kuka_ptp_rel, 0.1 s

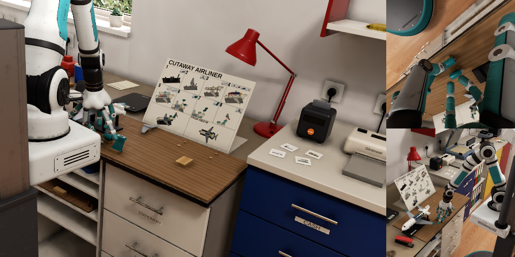R joints -31 17 134 -12 20 37, 420 198 87, 17 2 -99, 98 9 17, 35, tips 0 -25 147, 113 -36 129, 15 20 146, -15 21 147, -113 -37 129. Torso joints 620. Base. Camera -449 -786 661, 77 51 -39, 60 -79 13

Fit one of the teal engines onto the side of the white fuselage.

GRIP(35.4)
